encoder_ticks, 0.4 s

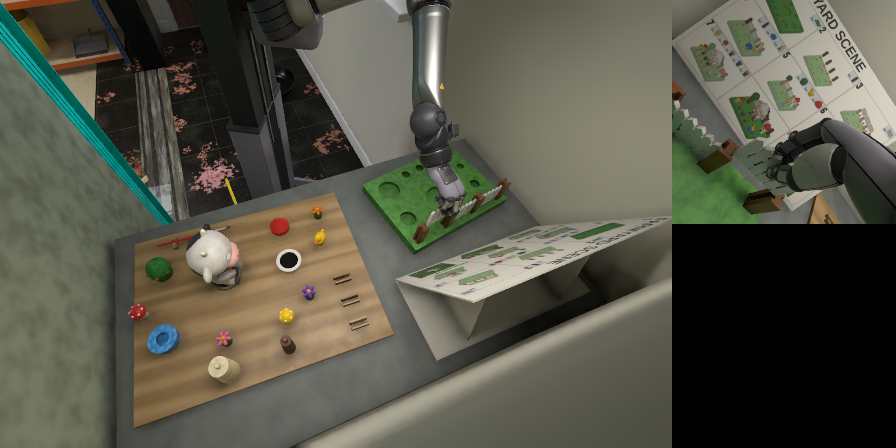R joints 111 -15 -47 106 -44 22 101, 487 -405 128, 5 -7 -100, 63 -77 9, 1, tips 12 34 105, 20 48 105, 6 48 105, -9 36 47. Torso joints 825. Base. Camera 308 -852 702, -8 53 -84, 99 17 1
3312,1879,1513,3259,1548,2294,3198,1,12,34,105,20,48,105,6,48,105,-9,36,47,825,0,0,2048

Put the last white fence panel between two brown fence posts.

3226,1874,1500,3227,1631,2314,3178,0,13,47,100,18,41,103,5,42,102,-9,36,47,825,0,0,2048
